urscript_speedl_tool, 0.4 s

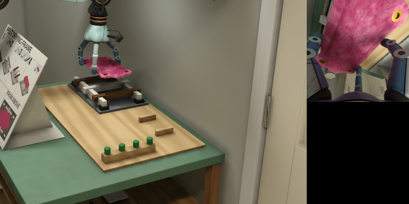R -189 602 1738, -6 100 -4, -84 -8 -54, 127, tips 0 -91 140, 57 36 147, -47 31 147. Base. Camera 732, 1 39 92, 100 -3 0

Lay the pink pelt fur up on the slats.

speedl(in_tool([0.000, 0.000, 0.000, 0.00, 0.00, 0.00]), a=5)
rq_move(54)
set_thumb([0.000, 0.000, 0.000])
set_index([0.000, 0.000, 0.000])
set_middle([0.000, 0.000, 0.000])
set_base([-0.001, 0.026, -0.004])
